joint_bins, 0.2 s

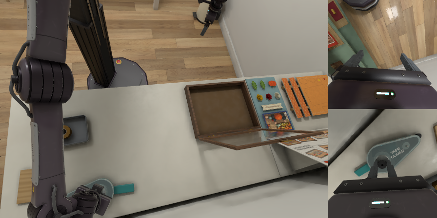R joints 13 56 29 22 -64 -47 -81, 281 -725 60, 0 0 -100, -100 8 0, 25. L joints 6 1 10 84 -5 -90 -5, 480 286 48, 0 0 -100, 0 100 0, 110. Torso joints 871. Base. Camera 365 -578 777, 6 35 -94, 94 31 17

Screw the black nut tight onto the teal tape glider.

130 127 131 125 132 125 141 0 128 128 128 128 128 128 128 255 128 128 128 128
